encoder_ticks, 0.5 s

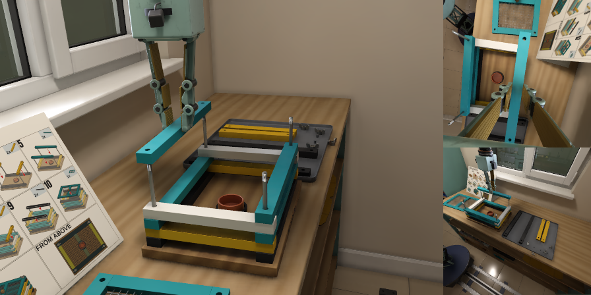R joints 3 34 113 0 33 -125, 722 -38 232, 0 0 -100, 85 53 0, 29. Torso joints 252. Base. Camera 31 433 492, 71 -60 -37, -66 -75 -5
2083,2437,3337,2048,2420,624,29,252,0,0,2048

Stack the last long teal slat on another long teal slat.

2092,2444,3347,2074,2393,594,12,252,0,0,2048
